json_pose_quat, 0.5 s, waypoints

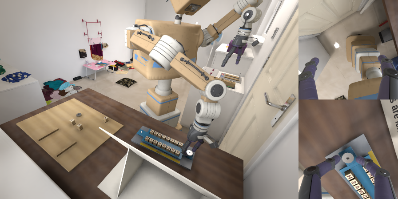R 491 -224 788, 0 -1 -100, -8 -100 1, 33, tips 0 -25 146, 0 24 147. L 308 202 1090, 0 0 -100, 0 -100 0, 126, tips 0 75 146, 0 -74 147. Base. Camera 693 -632 1292, -68 50 -54, 54 84 10
{"right": {"position": [0.491, -0.224, 0.788], "rotation": [0.003, 0.999, -0.038, -0.001], "gripper": 0.033, "thumb": [0.000, -0.025, 0.146], "index": [0.000, 0.024, 0.147]}, "left": {"position": [0.308, 0.202, 1.090], "rotation": [0.000, -1.000, 0.000, 0.000], "gripper": 0.126, "thumb": [0.000, 0.075, 0.146], "index": [0.000, -0.074, 0.147]}, "base": [0.000, 0.000, 0.000]}

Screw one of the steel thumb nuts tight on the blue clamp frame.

{"right": {"position": [0.492, -0.224, 0.783], "rotation": [0.000, 0.988, 0.153, -0.002], "gripper": 0.034}, "left": {"rotation": [0.001, -1.000, 0.000, -0.001]}}
